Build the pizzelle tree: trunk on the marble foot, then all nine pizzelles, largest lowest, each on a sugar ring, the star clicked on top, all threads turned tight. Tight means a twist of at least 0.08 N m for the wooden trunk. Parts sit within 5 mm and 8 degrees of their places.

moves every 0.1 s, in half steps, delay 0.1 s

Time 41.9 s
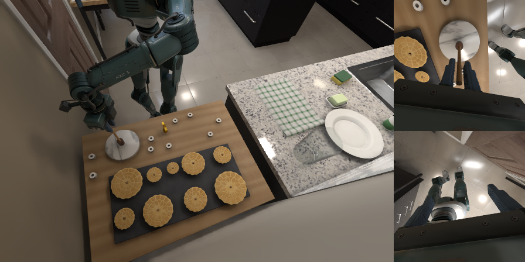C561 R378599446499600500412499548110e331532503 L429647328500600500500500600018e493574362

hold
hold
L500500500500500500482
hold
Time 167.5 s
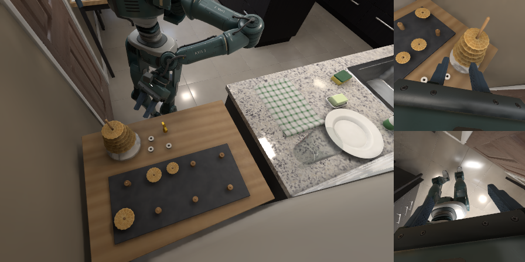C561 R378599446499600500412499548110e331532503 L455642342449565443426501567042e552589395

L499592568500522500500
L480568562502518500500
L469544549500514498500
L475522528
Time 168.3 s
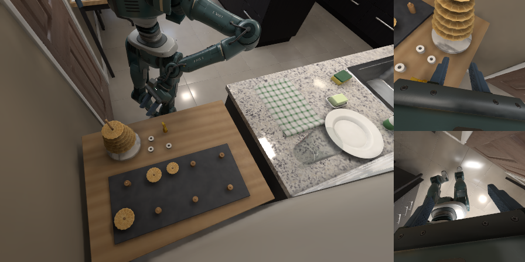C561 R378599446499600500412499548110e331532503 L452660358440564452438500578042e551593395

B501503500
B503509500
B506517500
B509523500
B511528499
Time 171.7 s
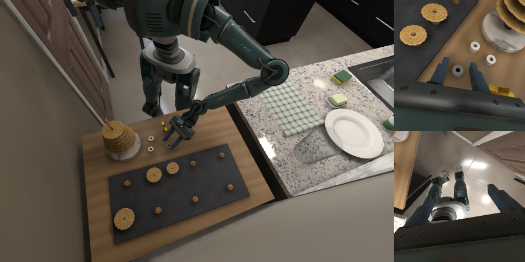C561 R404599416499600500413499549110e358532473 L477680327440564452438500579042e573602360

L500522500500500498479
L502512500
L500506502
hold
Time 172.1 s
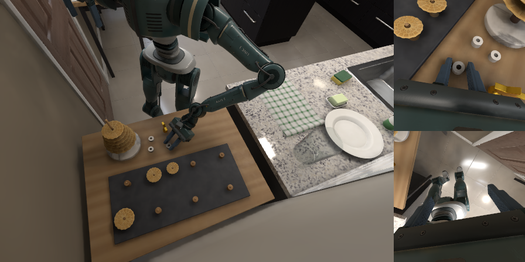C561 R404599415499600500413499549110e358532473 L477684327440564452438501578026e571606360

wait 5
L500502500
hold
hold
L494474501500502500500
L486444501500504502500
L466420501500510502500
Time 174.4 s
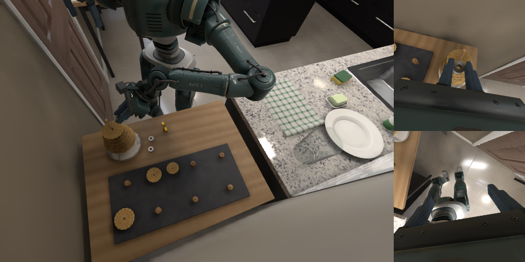C561 R404599415499600500413499549110e358532473 L437630330428565474466501594023e551596341

L492490501e494492495
Le498500500
hold
L496500498
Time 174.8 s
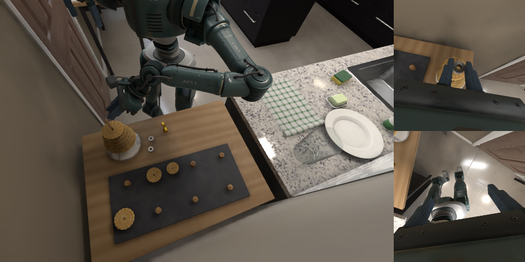C561 R404599416499600500413499549110e358533473 L434627330427564476469500595023e548594339

L483502492
L471504487
L471504487
L479506490
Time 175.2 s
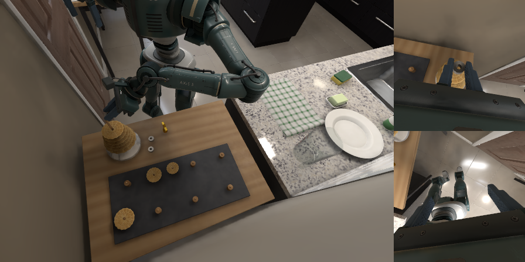C561 R404599415499600500413499549110e358533473 L430627329427564476469500595023e545595337

L490514495
L498530498
L502546500
L500558500
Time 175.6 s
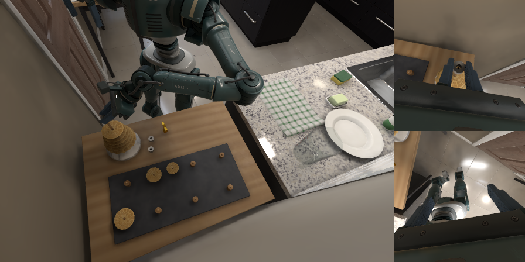C561 R404599415499600500413499549110e358533473 L428630327427564476469500595023e543597336

L502562500500500498500
L502558500
L502542500
L502528500500500500511
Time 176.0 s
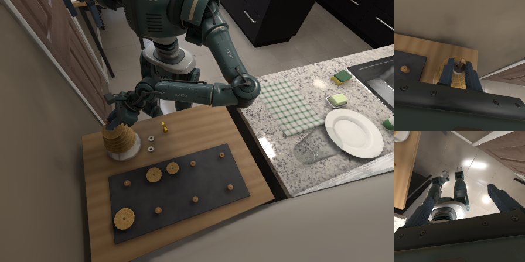C561 R404599415499600500413499549110e358533473 L428642328427564476469500595023e542602337

L500514500
L500504500
hold
hold
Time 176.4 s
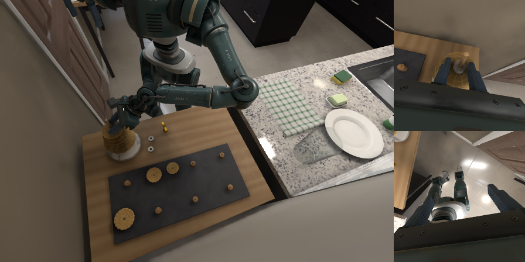C561 R404599415499600500413499549110e358533473 L428646328427564476469500595034e542604337

hold
hold
hold
L500498498
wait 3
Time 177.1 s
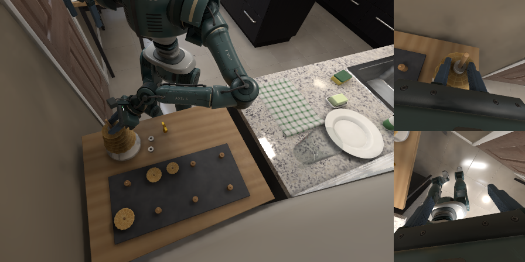C561 R404599415499600500413499549110e358533473 L428646327427564476469500595034e542604337

L523488508
L549478511500498500540
L567472488500490500540
L570478457500482500540
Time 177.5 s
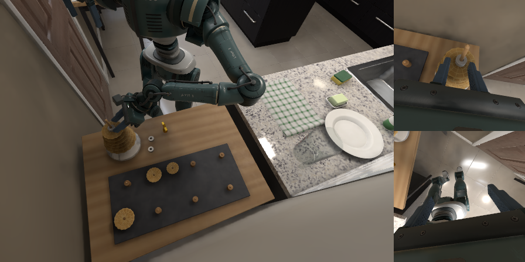C561 R404599415499600500413499549110e358533473 L434643328428564475468500595041e547602339

L554498423500476500540
L532520401500474500534
L516534391500474500500
L509538390500474500500
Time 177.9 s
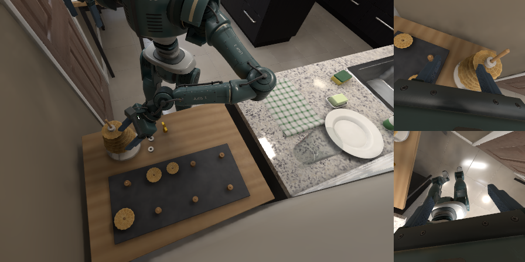C561 R404599415499600500413499549110e358533473 L444644312433564463452500588077e555599343

L504540392500474500500
L504542394500474500500
L502544396500474500500
L498544395500474500500
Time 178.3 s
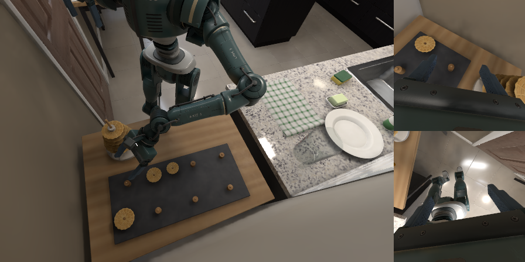C561 R404599415499600500413499549110e358533473 L445652289441564451437500577088e548603340

L496546397500474500500
L496548397498474500500
L496550399498474500500
L493550403500476500500
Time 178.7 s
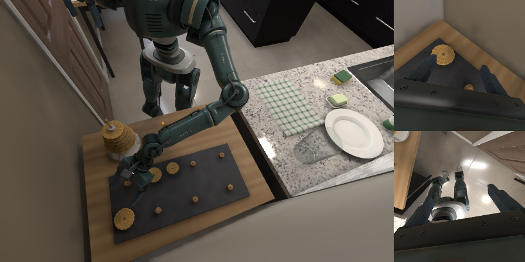C561 R404599415499600500413499549110e358533473 L444662267451564441423500564088e536608336

L494544421500478500500
L495536443500484500500
L497522470498490500500
hold
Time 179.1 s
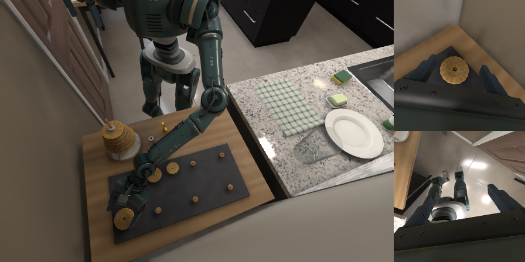C561 R404599415499600500413499549110e358533473 L443670252459564435415500553088e521613335

hold
hold
L500526498
L500548496
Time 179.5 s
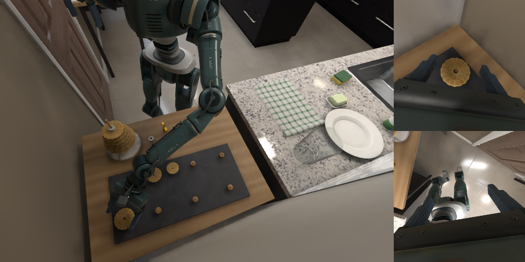C561 R404599415499600500413499549110e358533473 L443671251460564434415500552088e519614335

L500546500
L500524500500500500477
L500512500
L500506500
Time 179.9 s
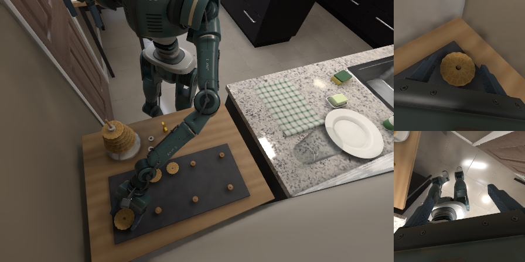C561 R404599415499600500413499549110e358533473 L443679251460564435415500552081e515617336

hold
hold
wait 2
L499486506500502500500
L496470516500504500500
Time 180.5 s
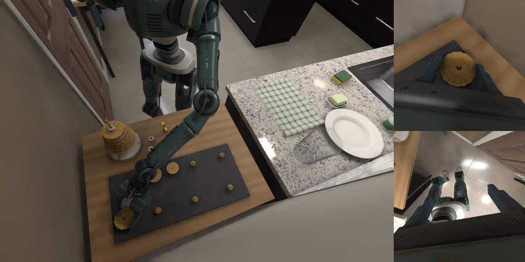C561 R404599415499600500413499549110e358533473 L443679251460564435415500552068e515617336

L490460543500510500500
L483458573500516500500
L481452589500522500500
L479444590500524500500
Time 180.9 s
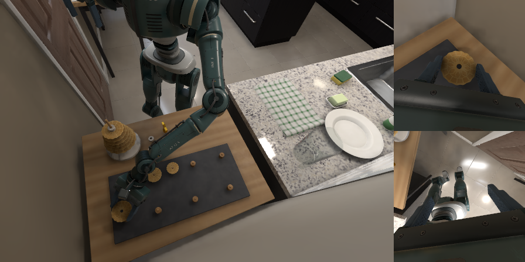C561 R404599415499600500413499549110e358533473 L441672259456564437419500558067e524615336

L479436588502522500500
L480434584502522500500
L482430585500524500500
L482430583500524500500
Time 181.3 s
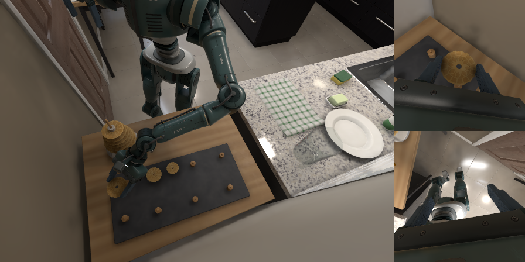C561 R404599415499600500413499549110e358533473 L437659278446564445429500570067e535609336

L482426581502522500500
L480426580502522500500
L482428581500524500500
L482426583500524500500
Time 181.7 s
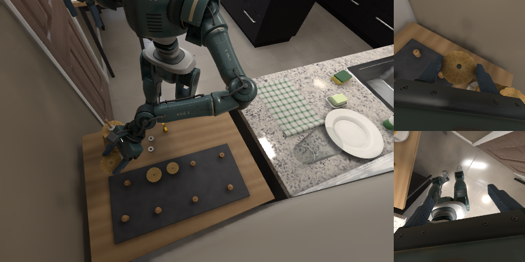C561 R404599415499600500413499549110e358533473 L434644295438564455441500581067e541602336

L482428585500524500500
L480432586500524500500
L481444591502522500500
L483462589502522500500
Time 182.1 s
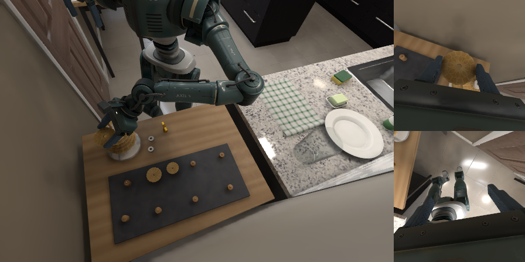C561 R404599415499600500413499549110e358533473 L431630313431564466456501590067e543596336

L488500565500518500500
L493532535500514500500
L497532514
L498514504
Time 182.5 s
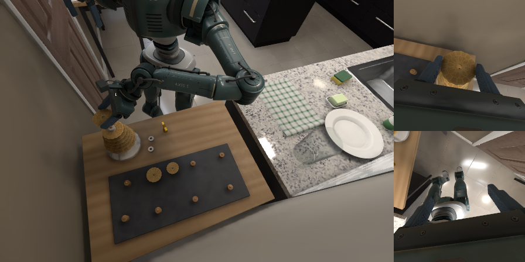C561 R404599416499600500413499549110e358533473 L428628327428564475468500595067e543596336

hold
L500500500
hold
L498502500
L496508502
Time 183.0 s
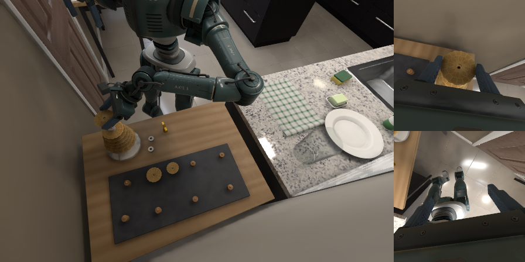C561 R404599415499600500413499549110e358533473 L428630327428565476468500595067e543597336

L498518502
L500528500
L500540500
L500544500
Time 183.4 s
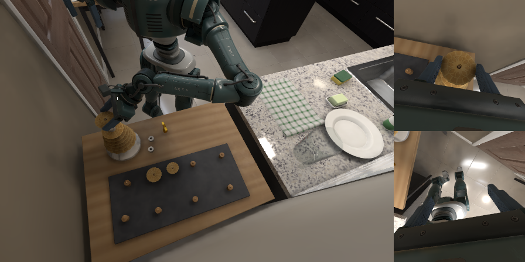C561 R404599415499600500413499549110e358533473 L428633328428565476468500595067e542598336

L500546500
L500542500
L500534500
L502522500500500500515
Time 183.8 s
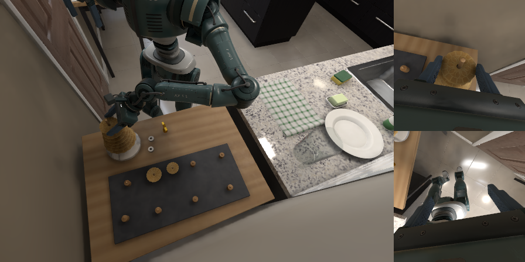C561 R404599415499600500413499549110e358533473 L427642328427564476468500595067e542603337

L502512500
hold
hold
hold
